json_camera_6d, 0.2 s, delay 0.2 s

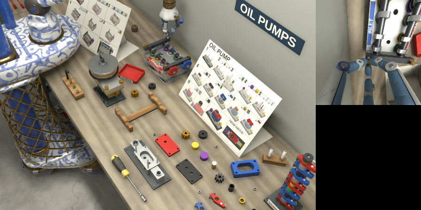R 52 -364 1804, -1 67 74, -99 10 -10, 7, tips 0 -12 146, 10 5 146, -10 6 146. Base. Camera 1236, 1 -67 -74
{"arm": {"position": [0.052, -0.364, 1.804], "rotation": [0.142, 0.733, -0.665, -0.990, 0.100, -0.101], "gripper": 0.007, "thumb": [0.000, -0.012, 0.146], "index": [0.010, 0.005, 0.146], "middle": [-0.010, 0.006, 0.146]}, "base": [0.000, 0.000, 0.000]}

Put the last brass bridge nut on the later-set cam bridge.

{"arm": {"position": [0.051, -0.353, 1.814], "rotation": [0.239, 0.720, -0.652, -0.971, 0.172, -0.166], "gripper": 0.000, "thumb": [0.000, 0.000, 0.140], "index": [-0.005, -0.003, 0.137], "middle": [0.005, -0.002, 0.136]}, "base": [0.000, 0.000, 0.000]}
